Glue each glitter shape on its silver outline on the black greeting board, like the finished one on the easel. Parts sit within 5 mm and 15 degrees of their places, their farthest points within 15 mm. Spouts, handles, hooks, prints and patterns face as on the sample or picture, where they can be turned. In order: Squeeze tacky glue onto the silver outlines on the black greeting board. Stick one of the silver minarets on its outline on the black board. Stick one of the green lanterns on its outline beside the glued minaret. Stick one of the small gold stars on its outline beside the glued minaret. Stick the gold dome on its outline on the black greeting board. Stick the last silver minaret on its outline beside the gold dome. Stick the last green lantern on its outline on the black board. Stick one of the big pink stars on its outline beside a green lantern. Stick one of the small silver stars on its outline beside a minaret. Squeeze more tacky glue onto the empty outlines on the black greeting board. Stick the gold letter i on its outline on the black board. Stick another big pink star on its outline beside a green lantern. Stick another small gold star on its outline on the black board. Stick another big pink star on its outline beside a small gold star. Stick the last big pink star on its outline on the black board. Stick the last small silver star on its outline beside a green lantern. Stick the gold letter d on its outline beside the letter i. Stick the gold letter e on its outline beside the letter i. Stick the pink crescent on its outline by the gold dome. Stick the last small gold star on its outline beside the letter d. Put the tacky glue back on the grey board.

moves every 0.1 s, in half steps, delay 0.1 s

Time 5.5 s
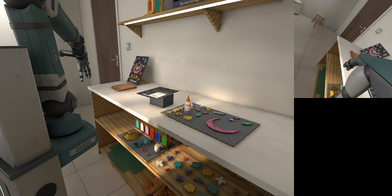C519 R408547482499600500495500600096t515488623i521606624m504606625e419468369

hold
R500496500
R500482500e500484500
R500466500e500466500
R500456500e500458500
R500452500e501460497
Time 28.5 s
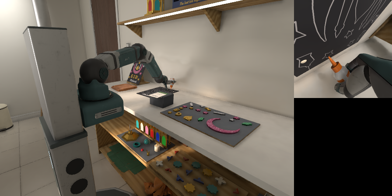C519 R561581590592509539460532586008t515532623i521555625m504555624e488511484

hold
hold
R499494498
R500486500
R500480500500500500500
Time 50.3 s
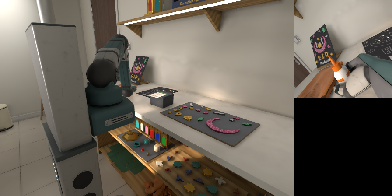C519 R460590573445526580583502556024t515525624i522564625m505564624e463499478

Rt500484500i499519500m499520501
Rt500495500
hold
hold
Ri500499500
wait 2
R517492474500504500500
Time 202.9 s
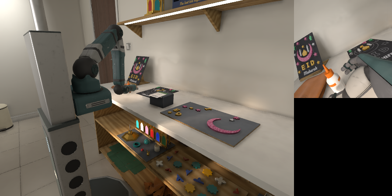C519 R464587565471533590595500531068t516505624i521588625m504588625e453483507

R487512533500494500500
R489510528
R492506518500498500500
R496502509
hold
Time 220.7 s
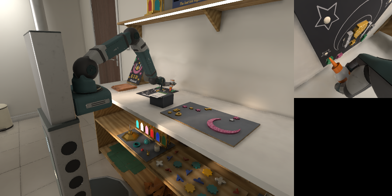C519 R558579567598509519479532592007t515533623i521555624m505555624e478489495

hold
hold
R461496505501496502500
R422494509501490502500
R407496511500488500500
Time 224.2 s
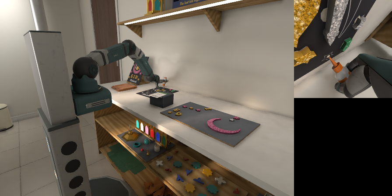C519 R547581606593510535464532588007t515533623i521555624m504555624e472505508

R500482500
R500490500
hold
hold
R500470500
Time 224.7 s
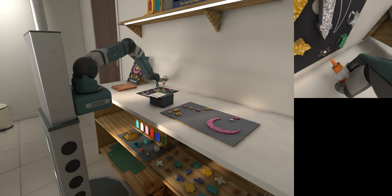C519 R547578606593510535464532588007t515534623i521555624m504555624e471503507

R501440495502502503500
R509428472514510520500
R519432447527520537500
R526452426535526547500
R528478414538530552500
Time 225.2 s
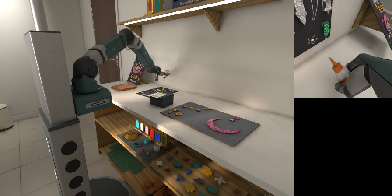C519 R549563598593523528469513594007t515534623i521555624m504555624e470490502

R530494405541532553500
R532502404542532552500
R532506404543532549500t501511497
R533508406545534548500
R535508410546534547500
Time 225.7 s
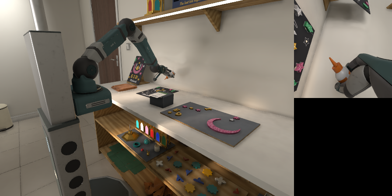C519 R556564572580558518504466594007t515534623i521555624m504555624e473478490

R537508410547534544500
R538508412549534543500
R542510414550534540500
R544510418551534539500
R546510421553534538500
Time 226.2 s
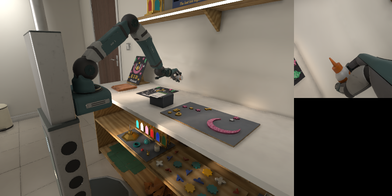C519 R565567549558576527550440562007t515534623i520555624m504555624e479475481

R551508425555534537500
R555508428554534536500
R558508433557532533500
R560508436558532531500
R565506441560532530500
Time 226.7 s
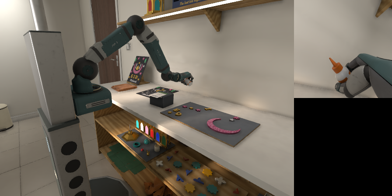C519 R579569531544573553582444508006t514534623i520555624m504555624e486477473

R567508444560530530500
R569506447561530529500
R571506451562528526500
R572512453563528523500
R568524455562526521500
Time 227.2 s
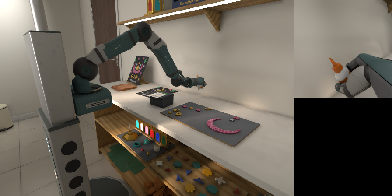C519 R597571518546546576589478460006t514534623i520555624m504555624e495486468

R553544464551520519500
R533558478536514513500
R516556488519506505500
R505544492505502501500
R501524495
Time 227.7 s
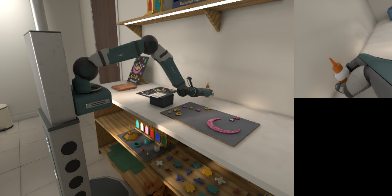C519 R608582512552524582584505445006t514534623i520555624m504555624e503502466

R501506497
hold
hold
R500504500499500498500
R500510500
R498514501
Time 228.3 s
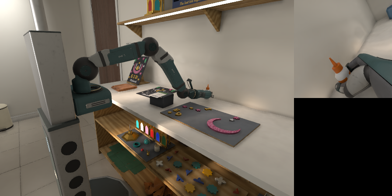C519 R608585512552525582583505445006t514534623i520555624m504555624e504505466

R498514501501500497500
R501512502
R500512500
R500508500
R500504500t503511497i500491497
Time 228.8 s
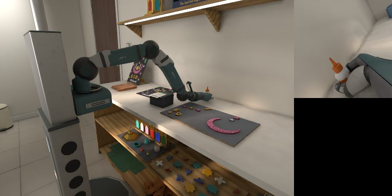C519 R608588512552524582584504445006t514534623i520555624m504555624e505508467

R500502500
hold
hold
Rt501505499i499495499
Rt499500500i499500500
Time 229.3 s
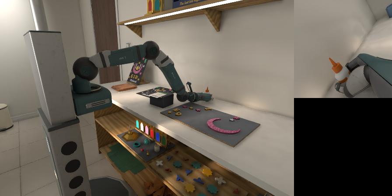C519 R608589512552524582584504445006t515534623i521555625m504555624e505509467

Rt500498500i500502500m500502500
Rt500496500i500503499m500505500
Rt500489500i501513499m500515500
Rt501474501i500525500m500523501
Rt501475501i500529501m500527501
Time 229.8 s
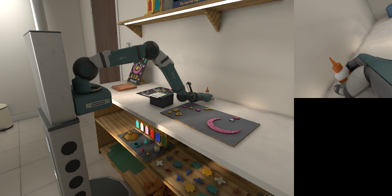C519 R608589512552524582584504445023t514526623i521564624m504564624e505509467

Rt500484501i500520501
Rt500494500i500509500m500511500
hold
hold
hold
hold
